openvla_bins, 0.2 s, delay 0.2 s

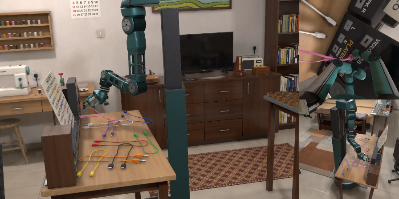R -394 51 2088, -77 64 -3, -60 -74 -30, 25, tips 0 30 107, 15 9 151, -13 8 149. Base. Camera 628, -5 -97 -23

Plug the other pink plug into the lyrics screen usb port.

123 129 127 130 129 125 18 128 128 128 128 128 128 128 128 128 128 128 128
